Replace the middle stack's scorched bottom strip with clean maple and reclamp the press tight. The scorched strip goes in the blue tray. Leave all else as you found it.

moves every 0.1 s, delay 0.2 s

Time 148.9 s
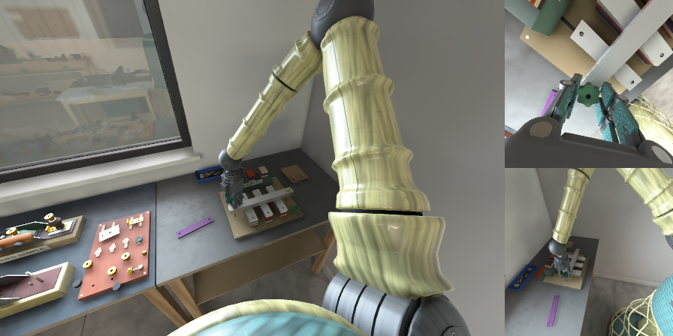C539 R482659387499600500563500422035e546501368

R499500498500558499500
R499500498500558499500
R498500498500558499500
R498500498500558499500
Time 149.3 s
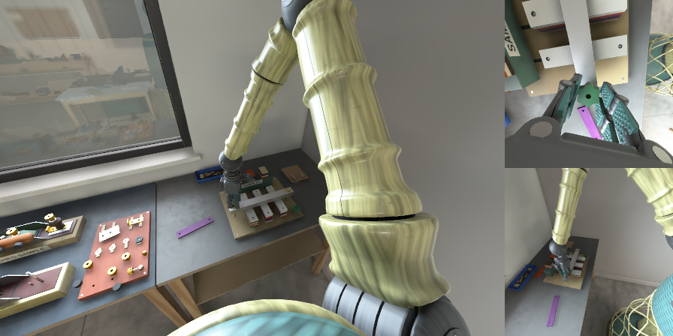C539 R483659387499600500482500402035e528493360

R498500499500558499500
R498500499500558500500
R498500499500558500500e474499487
R497500500500558500500
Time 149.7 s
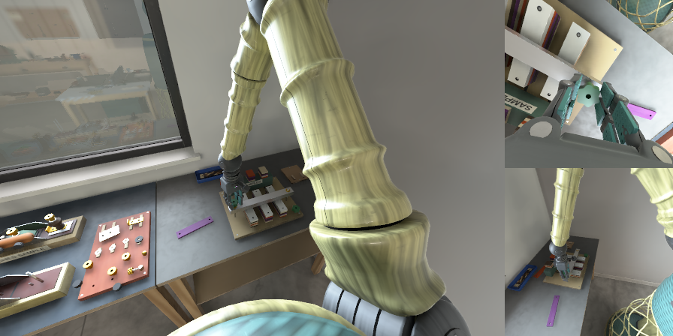C539 R482659386500600500413500450035e513490353

R497500500500558500500
R497500500500557500500
R497500500500558500500
R498500501500558500500
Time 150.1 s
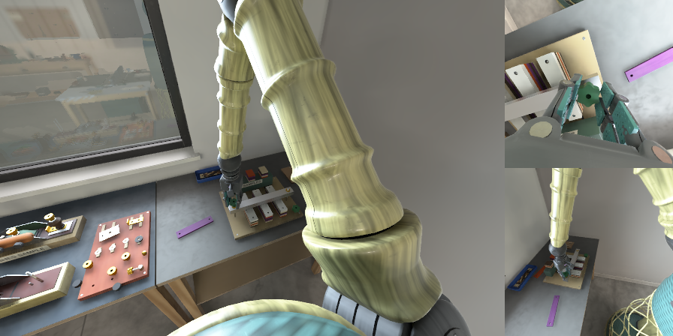C539 R482659386500600500410500544035e499489346

R498500501500558500500
R498500501500558500500e472505485
R498500501500558500500
R499499501500558500500
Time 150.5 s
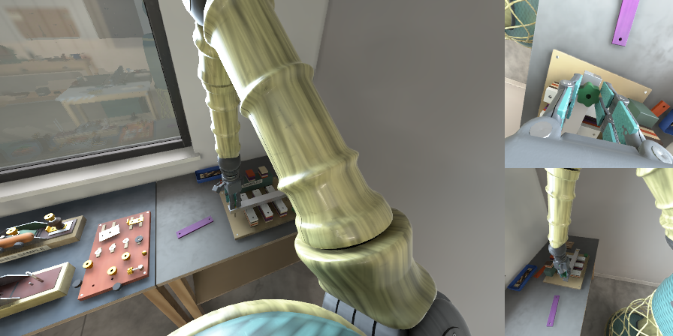C539 R481659386500600500465500594035e490490341

R499499501500557500500
R499499501500558499500e464512479
R499498501500557499500
R499497501500553500500
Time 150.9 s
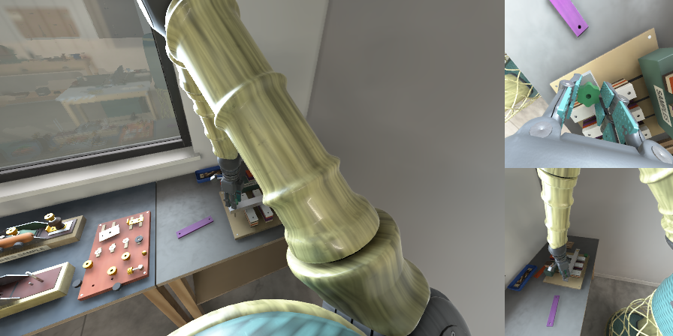C539 R482659387500600500548500588035e477493334

R499496500500547500500e473512482
R499495500500537500500e487504490
R499494500500526500500e499498496
R499494500500515500500e503496498
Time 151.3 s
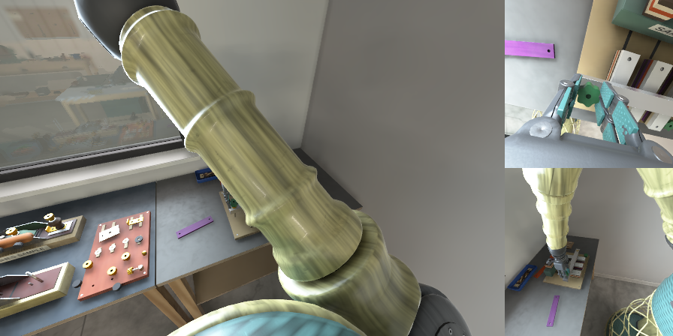C539 R482659387500600500596500527035e464499326

hold
hold
R500499499500500500500
hold
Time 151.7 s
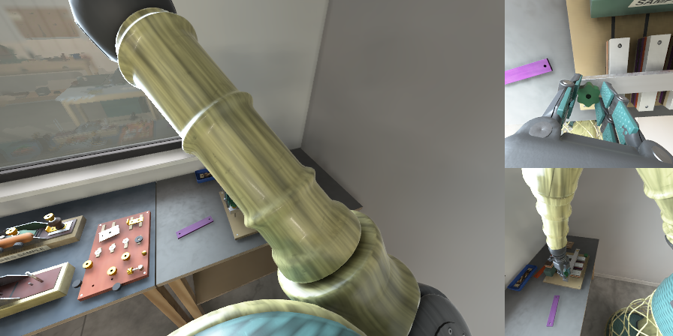C539 R482659387500600500600500501035e464499326

hold
hold
hold
R500499500500500500500
hold
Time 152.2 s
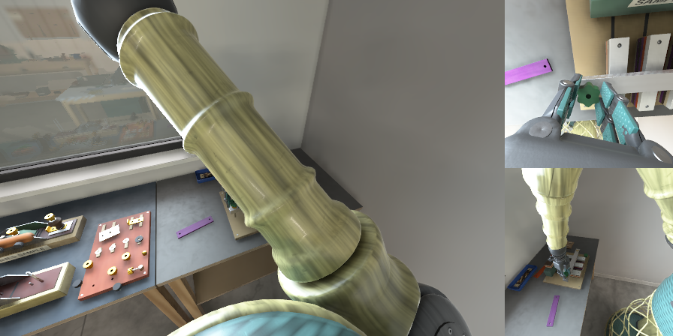C539 R482659387500600500600500501035e464499326

hold
hold
R500500500500500500515
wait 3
R500498499500492500500
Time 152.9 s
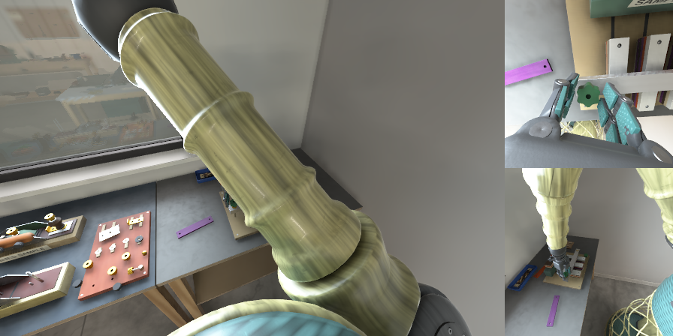C539 R482660387500600500600500501051e464499327

R499496499500476500500
R499495500500460500500
R500497500500450500500
R500499500500445500500
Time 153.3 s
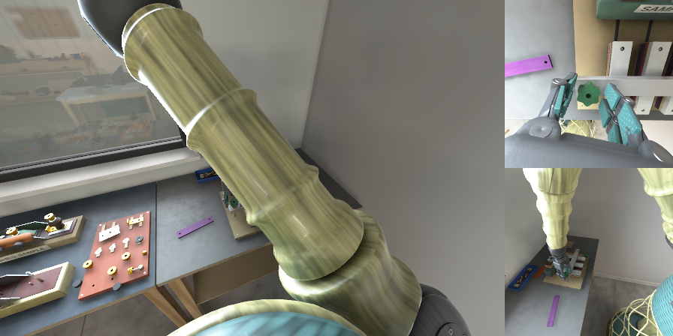C539 R482659387500600500599500517050e467498328

R500501500500443500500
R500500500500442500500
R500500499500442500500
R500500499500443500500e533494518
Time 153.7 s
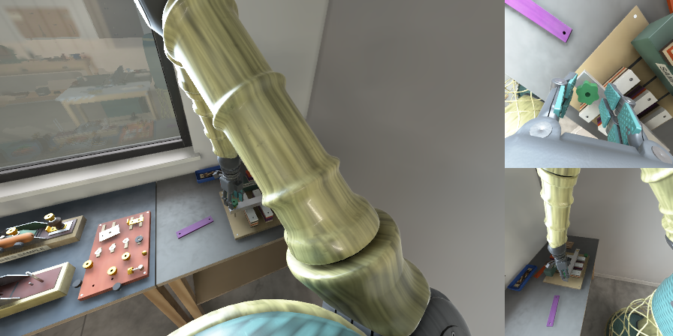C539 R482658387500600500557500582050e480492335

R500500500500443500500
R500500500499443500500
R500500499499443500500
R500500499500443500500
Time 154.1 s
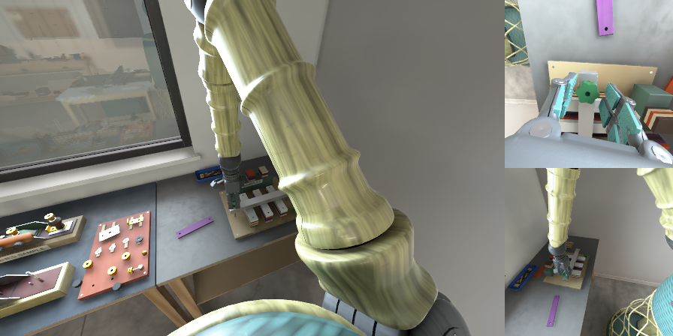C539 R482658387500600500475500597050e493489343

R500500500500443500500
R500500500500443500500
R500500500500443500500e529502515
R500500499500443500500
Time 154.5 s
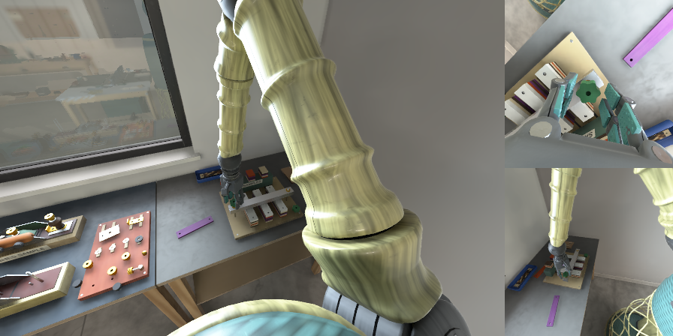C539 R482658387500600500410500544050e504489349

R500500499500443500500
R500500499500443500500
R500500499500443500500
R500501500500443500500e537511518
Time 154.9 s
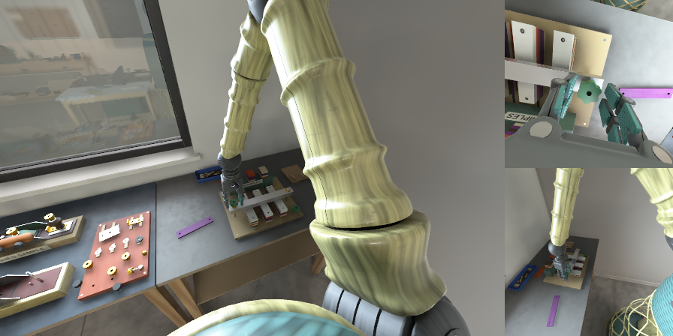C539 R482659387500600500408500461050e516490355

R500501500500443500500
R500500500500443500500
R500500499500443500500
R500500499500443500500
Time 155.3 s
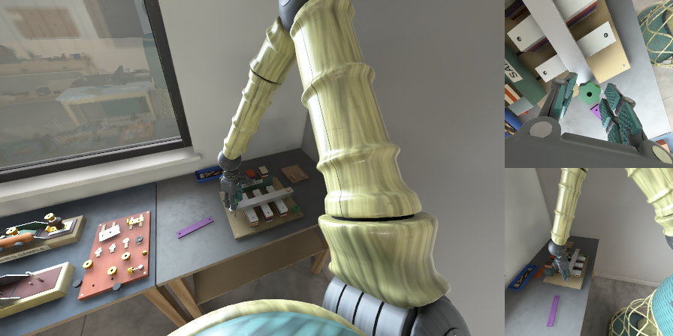C539 R482659387500600500469500405050e531494362

R500500499500442500500e540522517
R500501500500443500500
R500501500499444500500
R499500499499445500500e529521511
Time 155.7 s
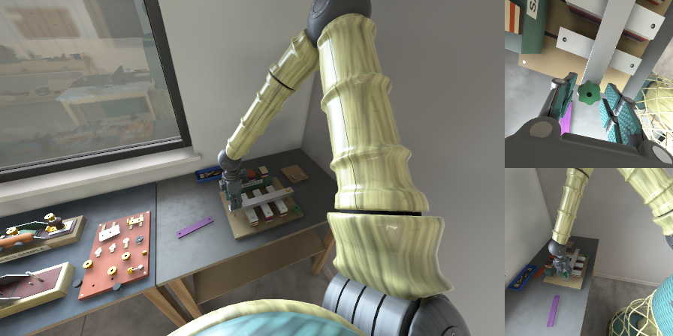C539 R482659387500600500551500414050e548502369

R499500499500446500500
R500500499500449500500e522519508
R500500499500461500500
R500500500500475501475
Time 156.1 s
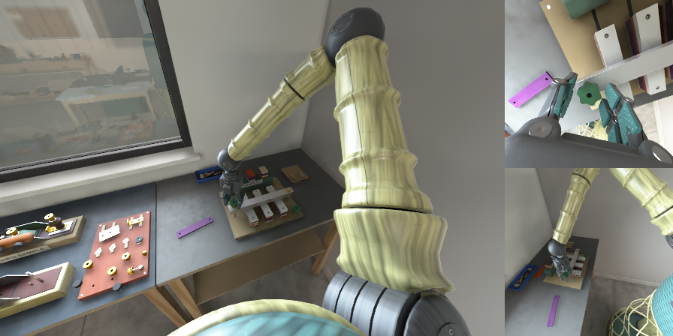C539 R482659387500600500598500479050e560511373

R499500500500488501500
hold
hold
R499499499
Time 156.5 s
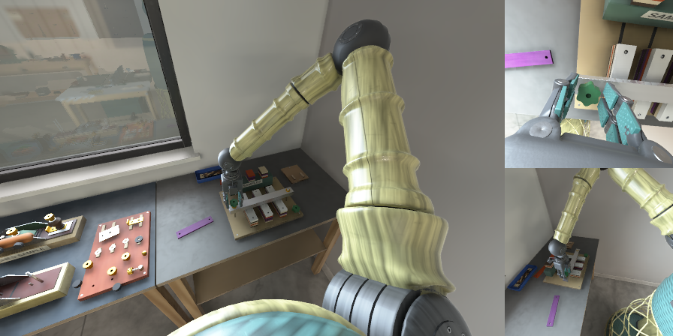C539 R482659387500600500598500521037e565515375

hold
hold
R499499499500520500500
R499499499500541500500e485488495
R499499499500551500500
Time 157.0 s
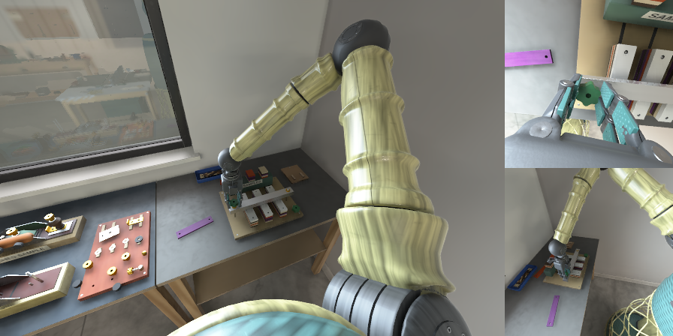C539 R482659387500600500598500521035e565515375

R499499499500554500500e477482492
R499499499500556499500
R498499499500558499500e470480489
R498499499500558500500
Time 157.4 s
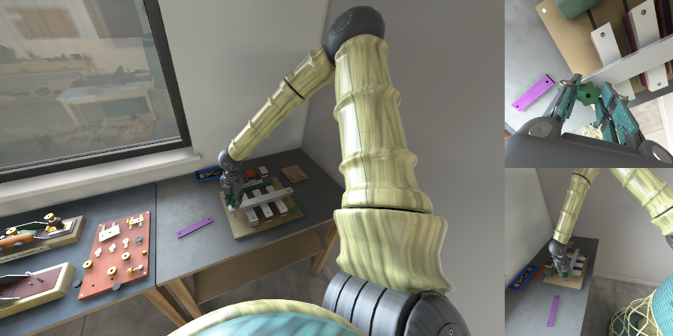C539 R482659387500600500589500454035e557508372

R498499500500558500500
R499499500500558499500
R498499500500558499500e461483484
R498499500500558499500
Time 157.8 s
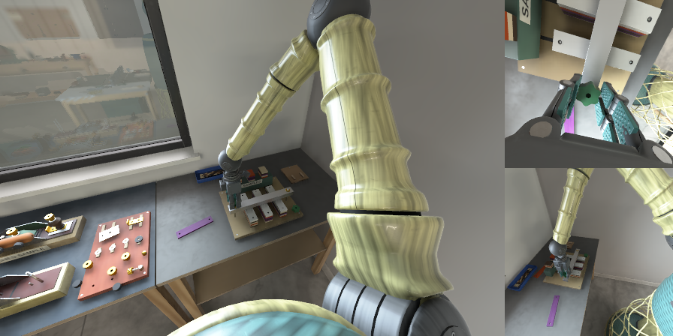C539 R482659387500600500523500403035e543500367

R499499500500558500500
R499499500500558500500
R499499501500558499500
R499499501500558500500
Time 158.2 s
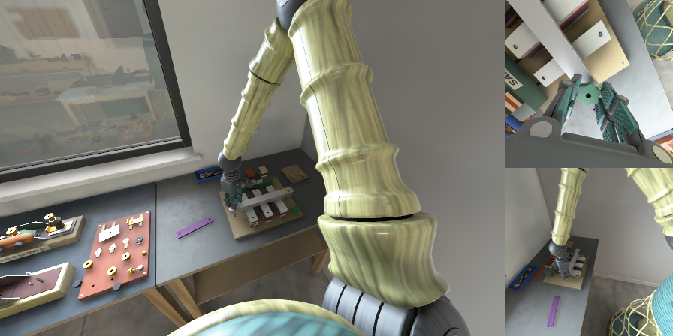C539 R482660386500600500441500419035e526493360

R499499501500558500500
R499499501500558499500e472496486
R499499500500558499500
R500499500500558500500
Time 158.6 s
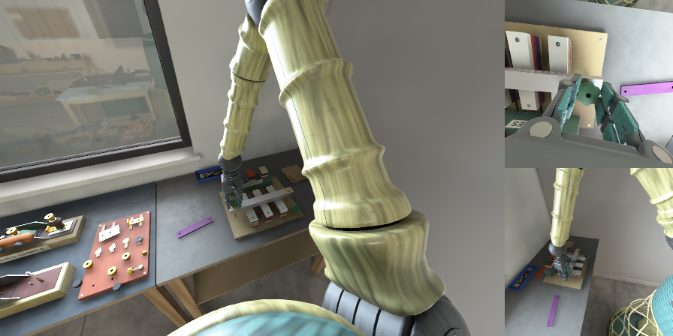C539 R482660386500600500400500492035e512490353

R500499500500558499500
R500498500500558499500
R500498500500557499500
R500498500500557499500e472502484
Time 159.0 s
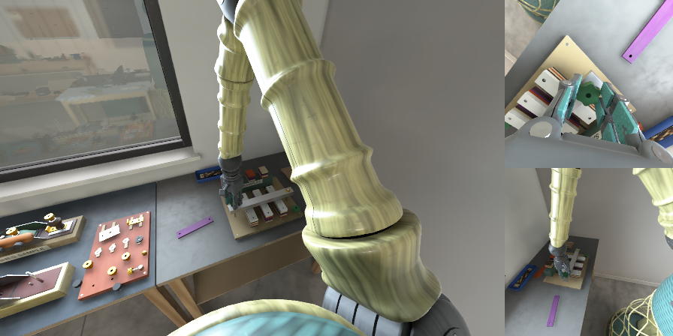C539 R482660386500600500429500571035e501490348

R500498499500558499500
R500498499500558499500
R500498499500558499500
R499498499500557500500
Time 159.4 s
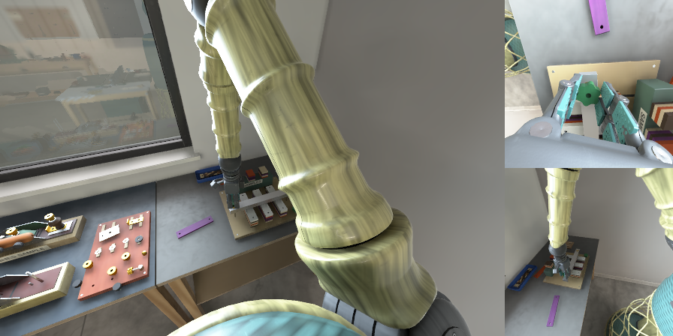C539 R482660387500600500508500600035e490490342

R499498499500557500500e465510479
R499498499500554500500
R499498499500550500500
R499498499500538500500
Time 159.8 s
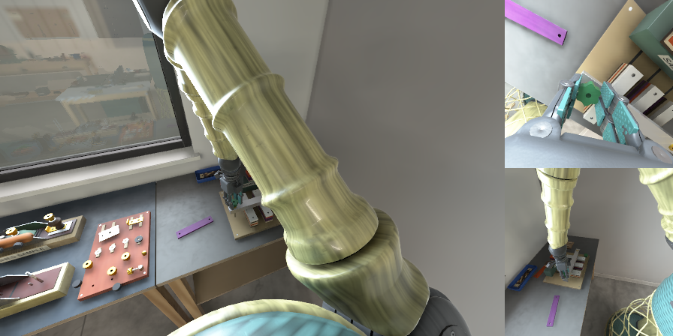C539 R482660387500600500586500551035e472495331

R498498499500525500515
R498498499500512500500
hold
R501500499500500500500
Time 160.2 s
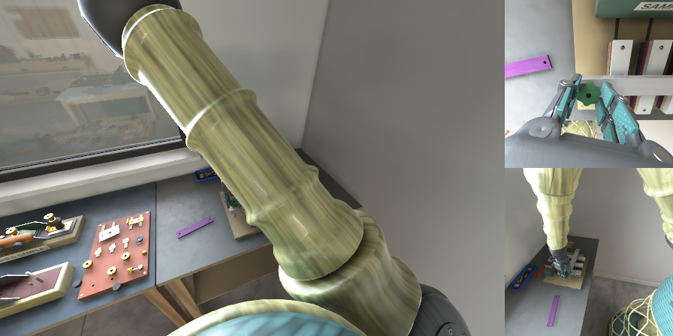C539 R482660387500600500600500505042e465499327

hold
hold
hold
R500500500500482500500
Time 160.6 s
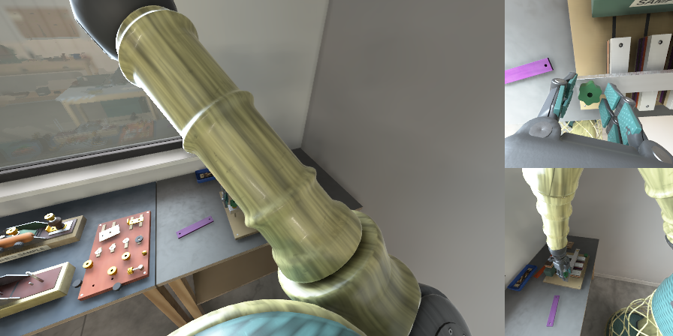C539 R482659386500600500600500502050e464499326

R500500500500464500500e525488516
R501500500499452500500
R501500500499446500500
R500500500500443500500
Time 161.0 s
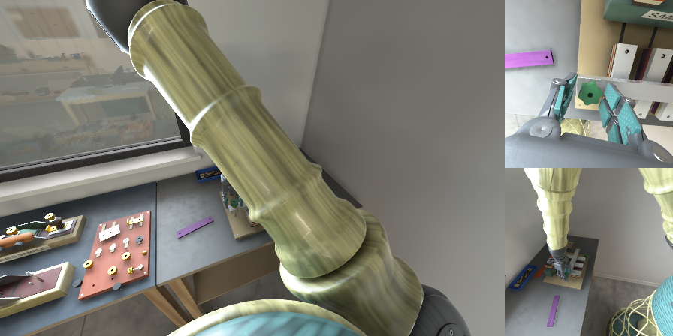C539 R482659387500600500596500527050e470496330

R499499500500443500500
R500499500500443500500e534492519
R500500500500443500500
R500500499500443500500
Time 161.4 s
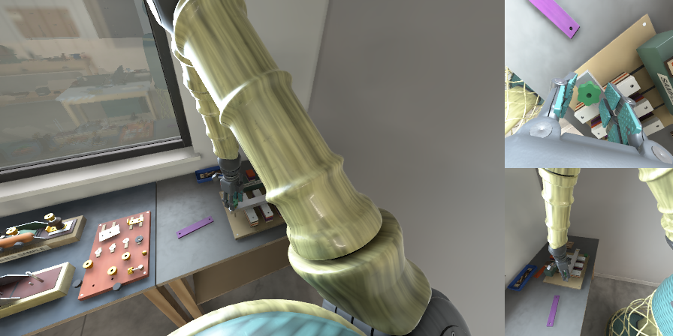C539 R482659387500600500545500589050e483492338

R500500499499443500500
R500500499499443500500
R500500500500443500500
R500500500500443500500
